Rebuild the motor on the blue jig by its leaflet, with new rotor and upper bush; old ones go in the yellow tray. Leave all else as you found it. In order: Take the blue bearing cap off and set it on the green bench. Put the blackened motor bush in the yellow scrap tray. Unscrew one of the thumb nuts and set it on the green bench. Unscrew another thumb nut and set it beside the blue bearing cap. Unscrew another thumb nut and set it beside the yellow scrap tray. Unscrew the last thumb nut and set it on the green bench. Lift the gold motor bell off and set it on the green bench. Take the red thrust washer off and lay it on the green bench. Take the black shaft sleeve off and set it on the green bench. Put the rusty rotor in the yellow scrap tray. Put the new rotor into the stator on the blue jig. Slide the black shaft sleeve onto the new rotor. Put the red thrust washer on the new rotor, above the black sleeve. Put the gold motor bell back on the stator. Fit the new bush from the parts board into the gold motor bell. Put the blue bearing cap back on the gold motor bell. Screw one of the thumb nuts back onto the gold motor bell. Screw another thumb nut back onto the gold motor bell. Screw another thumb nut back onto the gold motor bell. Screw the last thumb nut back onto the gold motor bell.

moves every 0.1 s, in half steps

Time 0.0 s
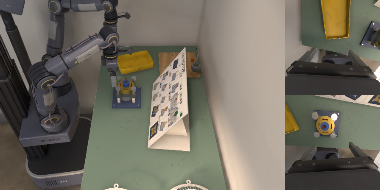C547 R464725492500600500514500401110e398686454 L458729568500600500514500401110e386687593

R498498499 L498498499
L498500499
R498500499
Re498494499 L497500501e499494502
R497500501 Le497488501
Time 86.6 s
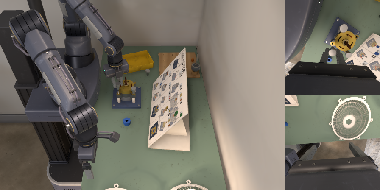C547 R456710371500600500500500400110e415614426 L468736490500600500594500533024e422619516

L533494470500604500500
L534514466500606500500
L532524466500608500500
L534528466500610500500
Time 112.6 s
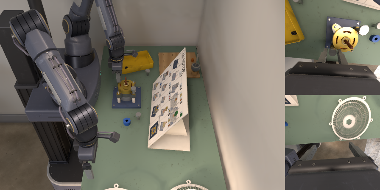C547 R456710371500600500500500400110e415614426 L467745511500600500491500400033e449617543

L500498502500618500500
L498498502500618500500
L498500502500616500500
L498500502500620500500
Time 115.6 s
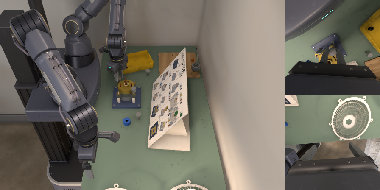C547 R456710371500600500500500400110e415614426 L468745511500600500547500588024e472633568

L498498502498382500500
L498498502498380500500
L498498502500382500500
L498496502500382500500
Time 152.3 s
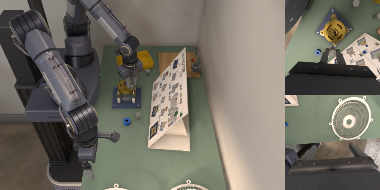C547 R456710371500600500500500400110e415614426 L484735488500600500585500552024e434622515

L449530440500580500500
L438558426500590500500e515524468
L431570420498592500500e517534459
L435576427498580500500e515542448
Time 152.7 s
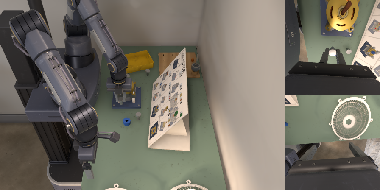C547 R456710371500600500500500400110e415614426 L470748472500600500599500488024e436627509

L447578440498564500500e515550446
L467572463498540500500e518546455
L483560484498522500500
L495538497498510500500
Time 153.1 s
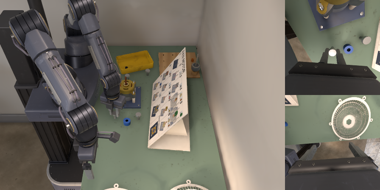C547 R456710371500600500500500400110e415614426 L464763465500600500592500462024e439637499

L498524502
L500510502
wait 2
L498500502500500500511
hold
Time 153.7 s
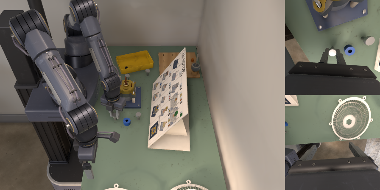C547 R456710371500600500500500400110e415614426 L464765465500600500592500461024e440639497

hold
hold
hold
hold
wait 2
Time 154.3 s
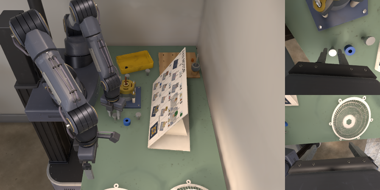C547 R456710371500600500500500400110e415614426 L464765465500600500592500461035e440639497

L500484502
L500464502500504500500
L498438502500512500500
L497420504500522500500
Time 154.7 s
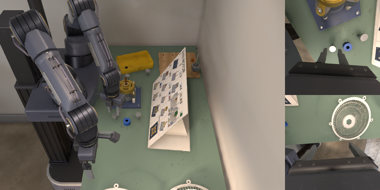C547 R456710371500600500500500400110e415614426 L464755465500600500590500456035e438634501

L501410506500534500500
L503412513500544500540
L510418533500554500540
L516434552502562500540
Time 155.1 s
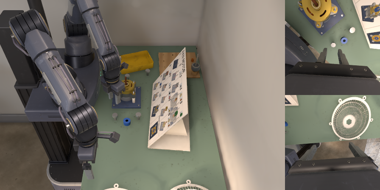C547 R456710371500600500500500400110e415614426 L466737469500600499569500427044e437623515

L523448568502570500540
L527460579500574500540
L526466581500566500537
L526468583500558498500
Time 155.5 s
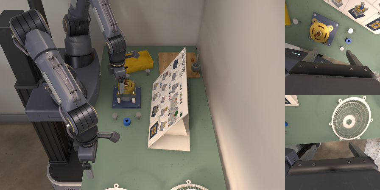C547 R456710371500600500500500400110e415614426 L472729486500600499524499403101e442617533

L526476581500546498500
L525486577502534500500
L518516561502522500500
L510546539500514500500
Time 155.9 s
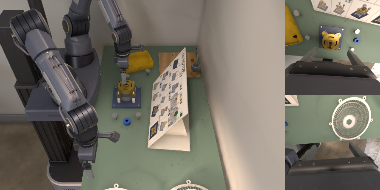C547 R456710371500600500500500400110e415614426 L477729500500600500501500400102e444615546

L504570521
L500578508
L500572502
L498560502
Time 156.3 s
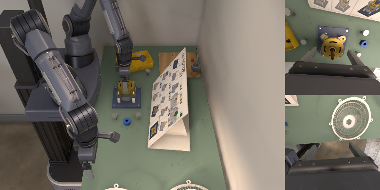C547 R456710371500600500500500400110e415614426 L477745501500600500500500400102e452620538

L498544502
L497528504
hold
L500502502
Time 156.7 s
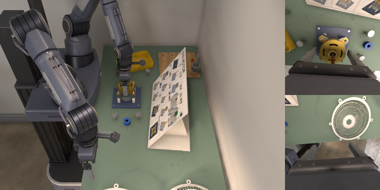C547 R456710371500600500500500400110e415614426 L477751501500600500500500400102e456623533

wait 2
L498498502500500500460
L498498502500500500460
L498498502500500500460
hold
L498500502500500500460
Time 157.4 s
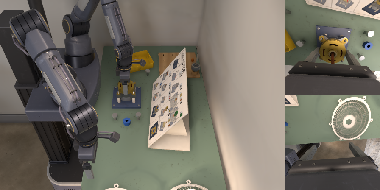C547 R456710371500600500500500400110e415614426 L477751501500600500500500400084e456623533

L500500502500500500460
L500500502500500500490
L498500502500500500490
L498500502500500500490
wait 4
L498486502
L498472502
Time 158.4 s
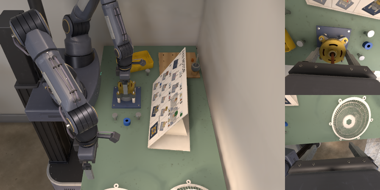C547 R456710371500600500500500400110e415614426 L477750501500600500500500400084e455623534

L500456502
L498440502
L498416500
L496402497
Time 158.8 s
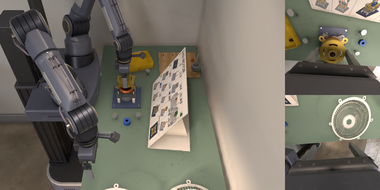C547 R456710371500600500500500400110e415614426 L477737501500600500500500400084e449617542

L493416484
L491442463
L486482432
L479516406
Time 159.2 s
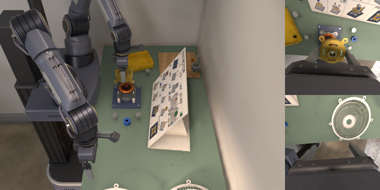C547 R456710371500600500500500400110e415614426 L475724493500600500500500400084e444615543

L476536389
L475542385
L474546380
L475544385
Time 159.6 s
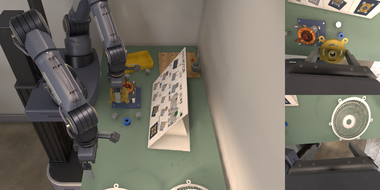C547 R456710371500600500500500400110e415614426 L470733468500600501500501400084e446623521

L475544385
L473546382
L478556397
L481570414
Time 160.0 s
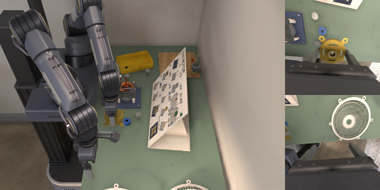C547 R456710371500600500500500400110e415614426 L465744443500600501500501400084e445637501

L488586449
L494594478
L499584496
L502562502
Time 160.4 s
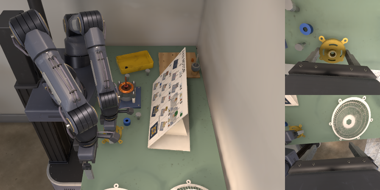C547 R456710371500600500500500400110e415614426 L464763436500600500500500400084e446651491

L502538502
L500520502e509516496
hold
hold
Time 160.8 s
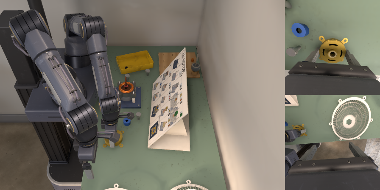C547 R456710371500600500500500400110e415614426 L464769436500600500500500400084e448655489

hold
L498500502500500500518
hold
hold
hold
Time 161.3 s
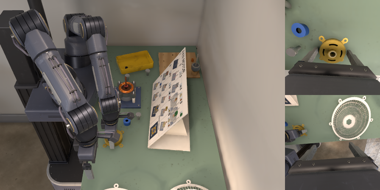C547 R456710371500600500500500400110e415614426 L464769436500600500500500400102e448655489

hold
hold
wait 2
L500482502
L499460504
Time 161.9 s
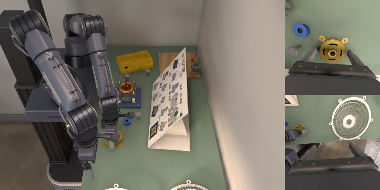C547 R456710371500600500500500400110e415614426 L464767436500600500500500400102e448654490

L499430506
L499408516500500500460
L506404542500500500460
L511416574500500500460
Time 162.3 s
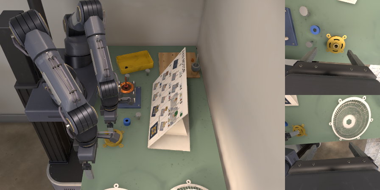C547 R456710371500600500500500400110e415614426 L465749442500600499500499400102e446642498

L520434600
L523446615
L523452617502500500460
L522450621502500500460
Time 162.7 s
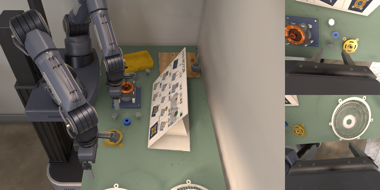C547 R456710371500600500500500400110e415614426 L470737466500600499500499400055e447626517

L522452621502500500468
L522452621
L522456613
L520466602
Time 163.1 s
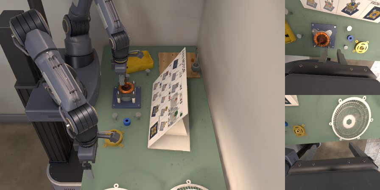C547 R456710371500600500500500400110e415614426 L475727490500600499500499400030e445617539

L516492583
L510524561
L505560534
L503584517
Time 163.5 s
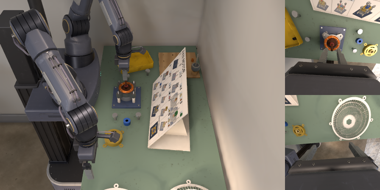C547 R456710371500600500500500400110e415614426 L477735501500600500500500400030e447616545

L501580506
L498564502
L498544502
L497528504
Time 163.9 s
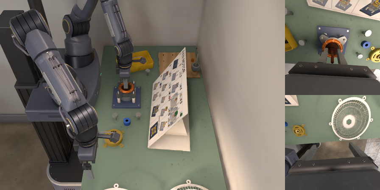C547 R456710371500600500500500400110e415614426 L477748501500600500500500400030e454622536

L497512504
L498504502
hold
hold
L500498502500500500470
